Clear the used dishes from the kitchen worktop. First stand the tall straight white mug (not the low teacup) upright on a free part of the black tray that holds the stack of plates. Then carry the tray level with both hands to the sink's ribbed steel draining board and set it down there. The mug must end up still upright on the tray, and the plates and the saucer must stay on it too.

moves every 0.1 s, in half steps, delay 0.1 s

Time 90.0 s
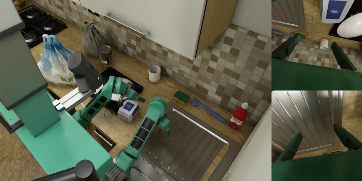C550 R523789419510599510430500571104e465771348 L491764462540583540430500571104e396772418

R500520500e501524502 L500520500e504526500
hold
L500500500
hold
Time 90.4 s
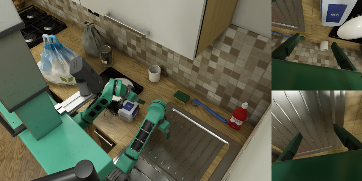C550 R523793419510599510430500571104e465776348 L491767462540583540430500571104e397777418

hold
hold
L514498516
L530494533498502501500
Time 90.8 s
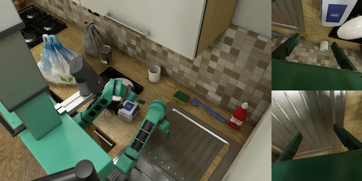C550 R523793419510599510430500571104e465776348 L491767462540583540430500571104e397777418

L552488554498504501500
L565484568499504503500
L575482576499504503500
L577480582496504502500
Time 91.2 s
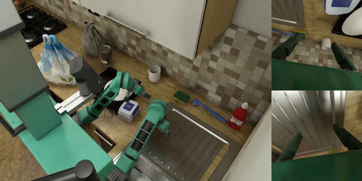C550 R523793419510599510430500571104e465776348 L502765472539584538431499572104e405773423

L575484587496506502500
L571488591498506501500
L560500598498506501500
L546510604
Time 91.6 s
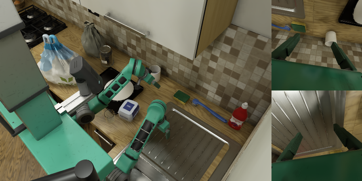C550 R523793419510599510430500571104e465776348 L516763489538586535434500575104e418761433

L526526609500504500500
L509536610
Re500502500 L492548606e493490544
L481554602e486500543
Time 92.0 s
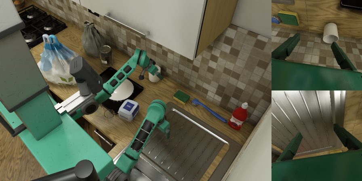C550 R523793419510599510430500571104e465776348 L521767510538586533435500576104e423754444

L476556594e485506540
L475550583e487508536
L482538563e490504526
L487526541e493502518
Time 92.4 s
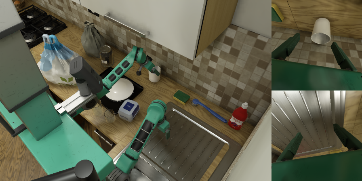C550 R523793419510599510430500571104e465776348 L517777527539586533435500576104e421753452

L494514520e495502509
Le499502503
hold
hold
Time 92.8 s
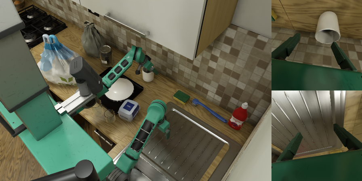C550 R523793419510599510430500571104e465776348 L516780531539586533435500576104e420753454

hold
L486500504497494503500
L471500508492490508500
L454500514488484512500
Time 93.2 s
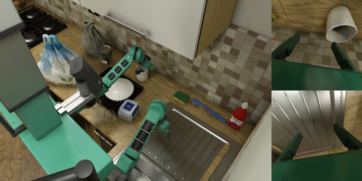C550 R523793419510599510430500571104e465776348 L514780532537587533433500575104e420753454

L446502517486482513500
L452502515488484512500
L465502509491490508500
L482500504494494507500
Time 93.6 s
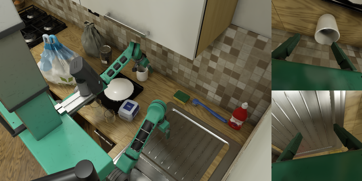C550 R523793419510599510430500571104e465776348 L505780535527592529426500567104e419750457

hold
hold
L500502500
R500500500
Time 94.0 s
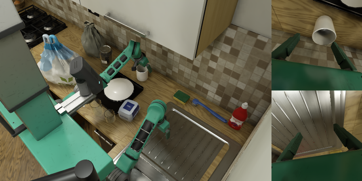C550 R523793419510599510430500571104e465776348 L504780535525593528425500566104e419748458

hold
hold
L498502501
hold
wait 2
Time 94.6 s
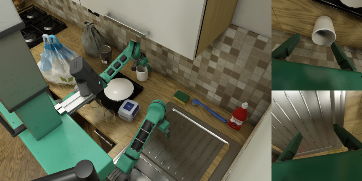C550 R523793419510599510430500571104e465776348 L503781535524593528425500566104e419748458

L486498504498500501500
L472498506495500504500
L465498509493500505500
L470498507493500505500
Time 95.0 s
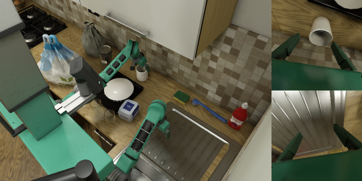C550 R523793419510599510430500571104e465776348 L500780536523594526425500566104e418748458

L482500504
L492500501
hold
hold
hold
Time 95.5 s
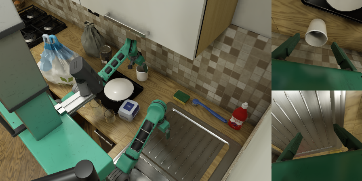C550 R523793419510599510430500571104e465776348 L497780536521595524425500566104e417748459

L504520505
L509542511
L514566518
L518572521
L514566518
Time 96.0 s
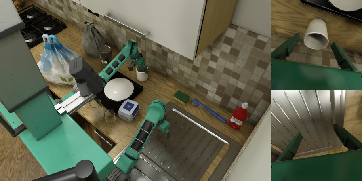C550 R523793419510599510430500571104e465776348 L498787538521595524425500566104e418749460

L512548512
L505524507e502500504
L503510503e501498502
Le500498500
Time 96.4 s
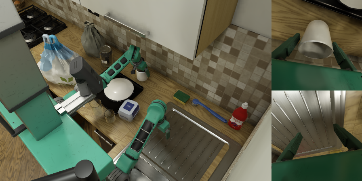C550 R523793419510599510430500571104e465776348 L500797541521595524425500566104e419750461

L500502500500500500460
L500500500500500500460
L500500500500500500460
L500498500500500500460
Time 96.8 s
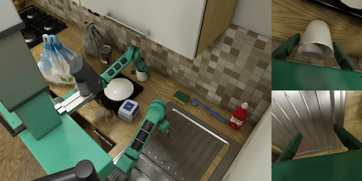C550 R523793419510599510430500571104e465776348 L500797541521595524425500566102e419750461

L500498500500500500464
hold
hold
hold
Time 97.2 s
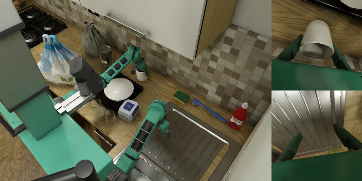C550 R523793419510599510430500571104e465776348 L501797541521595524425500566083e419749461

L500498500
L498482501
L496464500
L494442501
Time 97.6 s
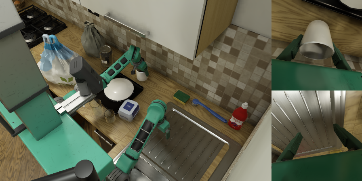C550 R523793419510599510430500571104e465776348 L500797541521595524425500566082e419749461

L494436501
L496454500
hold
hold
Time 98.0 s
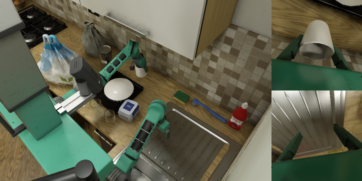C550 R523793419510599510430500571104e465776348 L499786541521595524425500566082e419746462

L502498499
hold
L489496505
L468496512
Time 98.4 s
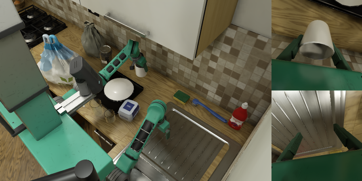C550 R523793419510599510430500571104e465776348 L499786541521595524425500566082e419745462

Re500502500 L440494522e466522502
L414490533e454526505
Re500502500 L396490537e446530506
L385490537e443534505
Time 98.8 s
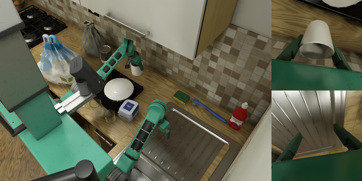C550 R523793419510599510430500571104e465776348 L489785544522595524425500566082e413749462

Re500502500 L382494530e441534500
Re500504500 L381496522e441534495
L381500513e440536487
Re500502500 L379502503500498500500e439538481
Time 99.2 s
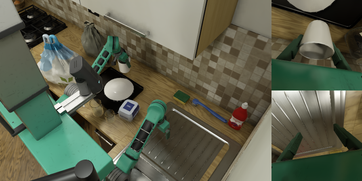C550 R523793419510599510430500571104e465777348 L467784550522595524425500566082e402756463

L391510495
L412522493
L443536494
L471548499
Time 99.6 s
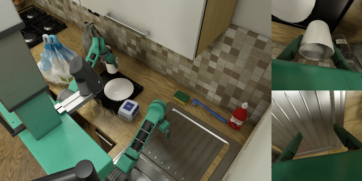C550 R523793419510599510430500571104e465777348 L446786550522594525424500565082e391764459

L491548500
L498540501
L500524500500500500518
L500512500500500500500
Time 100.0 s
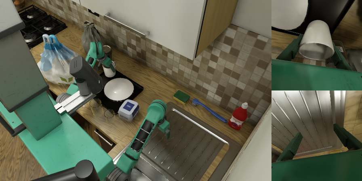C550 R523793419510599510430500571104e465777348 L442795550521595524424500565082e388769456

hold
hold
hold
hold
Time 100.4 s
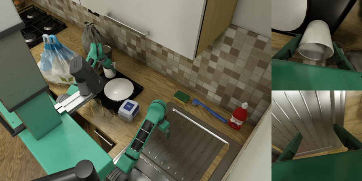C550 R523793419510599510430500571104e465777348 L442796550521595524424500565097e388770456

hold
hold
R503494523497498503460 L492472492499500503500
R505488546493494505460 L486440482495500504460
R504480575491492508460 L482412479495500504460
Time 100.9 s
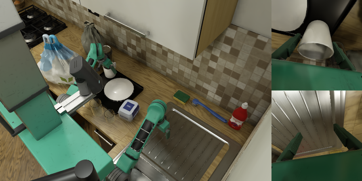C550 R523793420509599509430500571104e466776349 L441796550521595524424500565100e388770456

R501478591488490512500 L477410477493500505460
R488478601490492511460 L468432477489500509500
R471480609492494508460 L456460480484500514460
R450488609497496503460 L442496486478500519460
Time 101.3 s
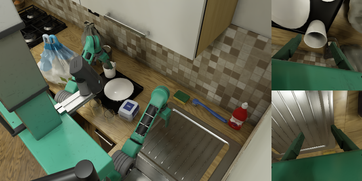C550 R523789436502600502426500567083e473764364 L437779545517596521424500565089e388762457

R434496608498498501460 L427522488471500524460
R423502604500500500460 L431542493472500521460e489456514
R422502600502500499462 L446550497480500515460
R421502598 L462560499489500509465
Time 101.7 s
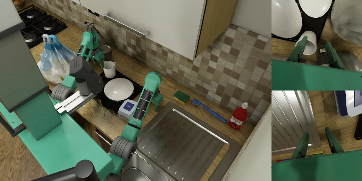C550 R512788457500600499425501566047e473759379 L425782543504600505424500565053e386753460

R421504598 L476568500
R422504600 L486574502
R420504601 L487576506
R428516589 L492566506
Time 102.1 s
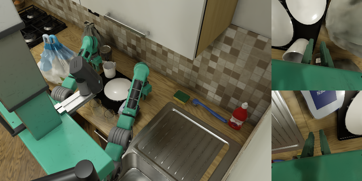C550 R497788476500600499425501566018e469757392 L419794543500600500424500566018e385757460

R441534574 L493554503
R461556550 L496534502
R480568529 L497516499
R490570513
